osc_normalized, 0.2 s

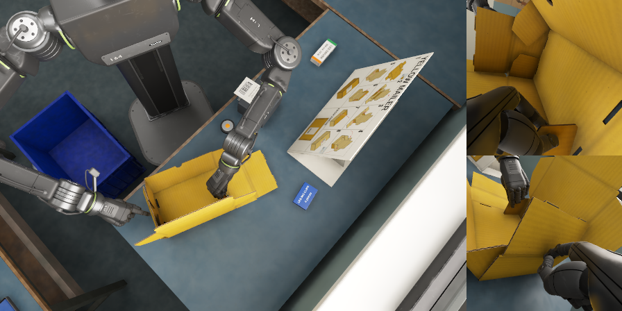R 501 -211 87, 6 15 -99, 74 66 14, 0, tips 27 66 79, 23 92 102, 4 34 53, -9 31 49, -19 31 45. L 562 57 46, 52 2 -85, -9 100 -3, 0, tips 15 -31 104, 14 -41 105, 5 -38 53, -9 -36 47, -18 -35 43. Base. Camera 704 27 1045, -24 11 -96, 41 91 1

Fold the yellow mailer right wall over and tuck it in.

[-0.032, 0.088, 0.036, -0.011, 0.027, -0.113, 1.00, 0.000, 0.000, 0.000, 0.004, -0.005, 0.007, 0.000, 0.000, 0.000, 0.000, 0.000, 0.000, 0.000, 0.000, 0.000, 0.000, 0.000, 0.000, 0.000, 0.000, 0.000, 1.00, 0.000, 0.000, 0.000, 0.000, 0.000, 0.000, 0.000, 0.000, 0.000, 0.000, 0.000, 0.000, 0.000, 0.000, 0.000, 0.000, 0.000, 0.000]
